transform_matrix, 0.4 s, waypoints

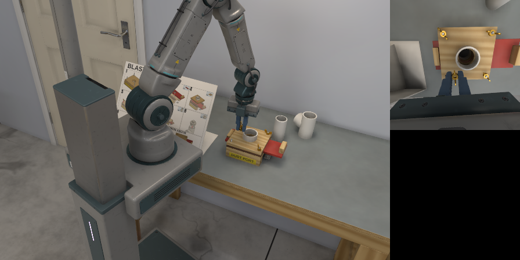R 425 -103 128, 0 -1 -100, 32 -95 1, 12. Base. Camera -551 -699 944, 61 52 -59, 66 -75 2
matrix: 0.947 0.322 -0.002 0.425 0.322 -0.947 -0.008 -0.103 -0.005 0.007 -1.000 0.128; gripper: 0.012
base: 0.000 0.000 0.000

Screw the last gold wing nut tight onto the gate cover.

matrix: 0.900 0.435 -0.001 0.407 0.435 -0.900 -0.009 -0.079 -0.005 0.007 -1.000 0.100; gripper: 0.000
